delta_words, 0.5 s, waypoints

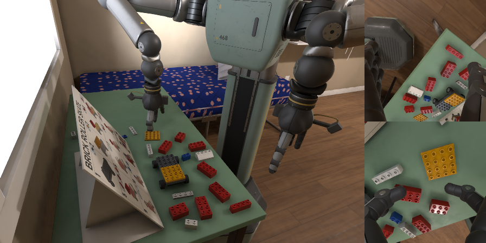R -94 454 736, -1 100 1, 8 -1 100, 53, tips 0 -36 133, 23 101 130, 0 35 135, -23 102 129. L 294 359 467, 0 100 1, -62 1 -78, 126, tips 0 76 145, 23 -74 147, 0 -74 147, -23 -74 147. Base. Camera 530, 3 50 86, 100 -5 0

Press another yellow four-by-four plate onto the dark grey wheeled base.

R left 11 down 24 away 33 tipaway 1 ccw 11t500499500i500501499m500501500r500500501 L right 0 B500500500
